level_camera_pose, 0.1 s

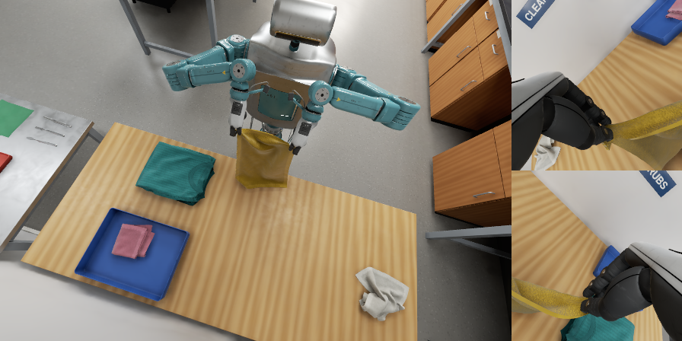R -16 680 426, 0 100 0, -27 0 -96, 2, tips 15 34 125, 21 50 125, 4 51 126. L 195 680 361, 0 100 0, 30 0 96, 0, tips 16 -35 125, 22 -50 125, 5 -48 126. Base. Camera 1887, 7 93 36, 100 -7 0
R496670356500600500473500404002t500500500i500500500m500500500 L549670340500600500530500596000t500500500i500500500m500500500 B500500500

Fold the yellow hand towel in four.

R497666357500600500477500403000t502517495i499488495m501495497 L550666341500600500533500594000t501482494i497509497m500504497
